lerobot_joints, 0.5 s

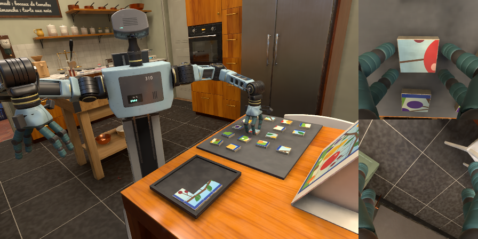R joints 125 68 -109 98 -75 102 144, 451 -361 261, 0 0 -100, 43 91 0, 112, tips 19 -66 131, 19 66 131, -19 66 131, -19 -66 131. L joints 102 121 -113 115 -101 81 -67, 255 534 39, -1 0 -100, 45 -89 0, 52, tips 19 34 131, 19 -34 131, -19 -34 131, -19 34 131. Torso joints 638. Base. Camera 1089 -172 526, -88 31 -36, 36 93 -9
{"right_j1.pos": 124.9, "right_j2.pos": 68.3, "right_j3.pos": -108.6, "right_j4.pos": 97.7, "right_j5.pos": -75.4, "right_j6.pos": 102.3, "right_j7.pos": 144.1, "right_grip.pos": 100, "right_thumb_x.pos": 18.6, "right_thumb_y.pos": -65.9, "right_thumb_z.pos": 131.1, "right_index_x.pos": 18.6, "right_index_y.pos": 65.7, "right_index_z.pos": 131.2, "right_middle_x.pos": -18.6, "right_middle_y.pos": 65.7, "right_middle_z.pos": 131.2, "right_ring_x.pos": -18.6, "right_ring_y.pos": -65.7, "right_ring_z.pos": 131.2, "left_j1.pos": 101.7, "left_j2.pos": 120.6, "left_j3.pos": -112.6, "left_j4.pos": 114.7, "left_j5.pos": -100.6, "left_j6.pos": 81.5, "left_j7.pos": -66.9, "left_grip.pos": 47, "left_thumb_x.pos": 18.6, "left_thumb_y.pos": 34.1, "left_thumb_z.pos": 131.0, "left_index_x.pos": 18.6, "left_index_y.pos": -34.5, "left_index_z.pos": 131.3, "left_middle_x.pos": -18.6, "left_middle_y.pos": -33.8, "left_middle_z.pos": 131.2, "left_ring_x.pos": -18.6, "left_ring_y.pos": 34.0, "left_ring_z.pos": 131.1, "t1.pos": 637.6, "forward.pos": 0.0, "left.pos": 0.0, "turn_left.pos": 0.0}

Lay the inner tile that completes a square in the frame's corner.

{"right_j1.pos": 124.9, "right_j2.pos": 68.3, "right_j3.pos": -108.6, "right_j4.pos": 97.7, "right_j5.pos": -75.4, "right_j6.pos": 102.3, "right_j7.pos": 144.2, "right_grip.pos": 100, "right_thumb_x.pos": 18.6, "right_thumb_y.pos": -65.8, "right_thumb_z.pos": 131.2, "right_index_x.pos": 18.6, "right_index_y.pos": 65.7, "right_index_z.pos": 131.2, "right_middle_x.pos": -18.6, "right_middle_y.pos": 65.7, "right_middle_z.pos": 131.2, "right_ring_x.pos": -18.6, "right_ring_y.pos": -65.7, "right_ring_z.pos": 131.2, "left_j1.pos": 101.5, "left_j2.pos": 120.3, "left_j3.pos": -114.4, "left_j4.pos": 114.1, "left_j5.pos": -101.3, "left_j6.pos": 79.4, "left_j7.pos": -66.7, "left_grip.pos": 27, "left_thumb_x.pos": 18.6, "left_thumb_y.pos": 23.8, "left_thumb_z.pos": 129.0, "left_index_x.pos": 18.6, "left_index_y.pos": -19.1, "left_index_z.pos": 128.3, "left_middle_x.pos": -18.6, "left_middle_y.pos": -17.0, "left_middle_z.pos": 128.0, "left_ring_x.pos": -18.6, "left_ring_y.pos": 19.0, "left_ring_z.pos": 128.1, "t1.pos": 637.6, "forward.pos": 0.0, "left.pos": 0.1, "turn_left.pos": 0.0}
